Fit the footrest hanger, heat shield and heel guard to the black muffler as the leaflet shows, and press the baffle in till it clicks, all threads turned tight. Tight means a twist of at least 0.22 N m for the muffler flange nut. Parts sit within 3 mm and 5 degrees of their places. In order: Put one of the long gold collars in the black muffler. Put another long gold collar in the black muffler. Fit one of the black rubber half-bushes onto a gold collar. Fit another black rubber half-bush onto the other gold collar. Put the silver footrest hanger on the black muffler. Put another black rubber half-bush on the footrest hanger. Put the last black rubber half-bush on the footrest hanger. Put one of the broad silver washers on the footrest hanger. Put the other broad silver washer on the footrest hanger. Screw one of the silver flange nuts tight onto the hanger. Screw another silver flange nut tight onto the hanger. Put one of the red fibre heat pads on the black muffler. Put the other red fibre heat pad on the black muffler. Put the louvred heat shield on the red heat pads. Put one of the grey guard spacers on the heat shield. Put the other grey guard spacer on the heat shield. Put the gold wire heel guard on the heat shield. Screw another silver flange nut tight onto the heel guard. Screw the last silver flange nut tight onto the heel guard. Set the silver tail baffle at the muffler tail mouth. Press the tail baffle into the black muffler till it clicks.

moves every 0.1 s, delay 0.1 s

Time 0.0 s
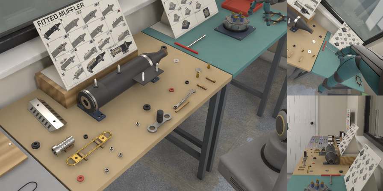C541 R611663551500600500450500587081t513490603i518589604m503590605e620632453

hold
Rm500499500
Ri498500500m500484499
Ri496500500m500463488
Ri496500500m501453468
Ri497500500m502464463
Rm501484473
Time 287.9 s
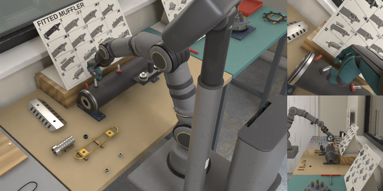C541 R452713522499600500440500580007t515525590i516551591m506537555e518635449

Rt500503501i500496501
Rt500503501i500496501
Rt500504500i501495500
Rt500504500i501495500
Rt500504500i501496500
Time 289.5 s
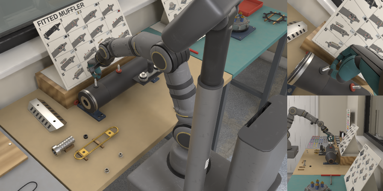C541 R452713522499600500440500580000t520536591i515546594m505536563e518635449

Rt529537480i506565486m497584526
Rt510539473i507542481m500583497
Rt496529478i506518487
Rt497513487
Rt496502500i502497503m501494504
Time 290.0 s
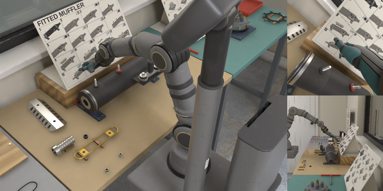C541 R452713522499600500440500580025t552584563i521618584m503625590e518635449

Rt495493509i502488511m500451518
Rt488487515i502483514m501415496
Rt481484514i502481513m501421461
Rt482489508m497456449
Rt487494503i500490505m499489469
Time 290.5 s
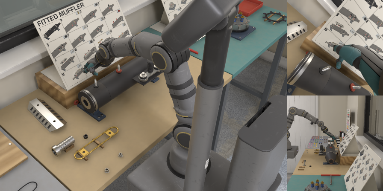C541 R452713522499600500440500580000t536572578i525600599m503536576e518635449

Rt494498500
Rt499497500m501501495
R499499500500501500500
R495498497502505501500
R490497493504510501500t500499500m500500499
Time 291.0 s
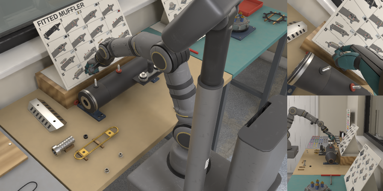C541 R452713522499600500440499580000t528567579i524593602m505534554e518635449

R486495489505515502500
R483494487506517502500
R482494486507518502500
R481497486507519502500
R481510487507519503500
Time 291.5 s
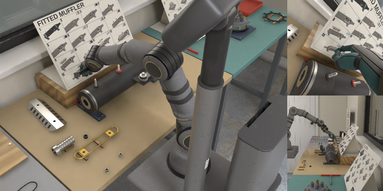C541 R445711517498600509461491592000t528566579i524593602m505534554e513636442

R481523487507519503500
R481535486508519503500
R481539486508519503500
R481541486507519503500
R482542487507519503500
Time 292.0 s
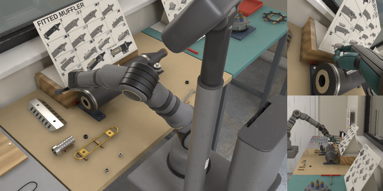C541 R436723511498598521490479597000t528566579i524593602m505534554e496645430

R482542487507518503500
R483540487506517502500
R485534489505515502500
R489527492504512502500
R494516496
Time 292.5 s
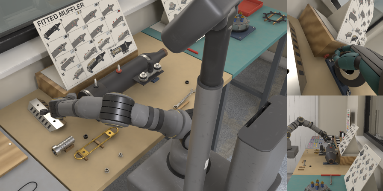C541 R428741505502595530517470594000t528566579i524593602m505534554e481665424

hold
hold
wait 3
R501501502
R501502503
R502504504
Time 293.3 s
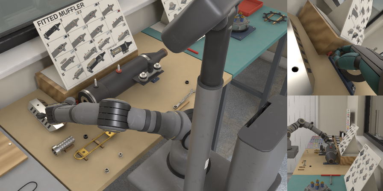C541 R427744504502595532521469593000t528566579i524593602m505534554e479670423

R502505504
R502505505
R502505505
R502505505
R502505505
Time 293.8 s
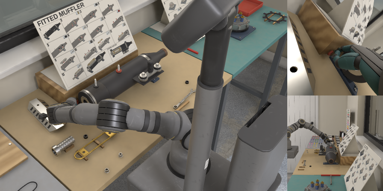C541 R428746506502595532521469593000t528566579i524593602m505534554e478671424

R502505505
R502505505
R502505505
R502505505
R502505505
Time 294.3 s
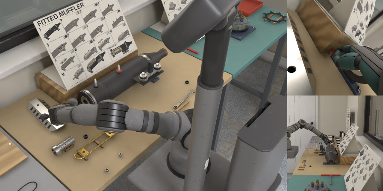C541 R429748508502595532521469593000t528566579i524593602m505534554e477673425

R502505505
R502505505
R502505504
R501505504
R500505503
